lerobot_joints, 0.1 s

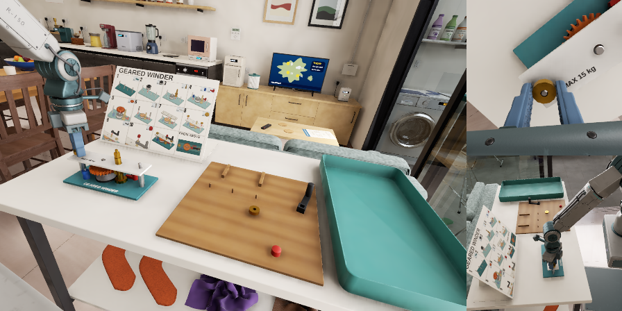R joints -61 36 -33 109 28 43 33, 451 283 85, 0 0 -100, -35 -93 0, 27. Torso joints 525. Camera 100 -329 406, 82 33 -46, 42 -90 10
{"j1.pos": -60.9, "j2.pos": 36.2, "j3.pos": -32.6, "j4.pos": 109.1, "j5.pos": 28.2, "j6.pos": 42.8, "j7.pos": 33.0, "grip.pos": 24, "t1.pos": 524.7}

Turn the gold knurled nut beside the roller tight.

{"j1.pos": -66.5, "j2.pos": 38.7, "j3.pos": -40.3, "j4.pos": 109.2, "j5.pos": 35.1, "j6.pos": 45.1, "j7.pos": 58.4, "grip.pos": 13, "t1.pos": 524.7}
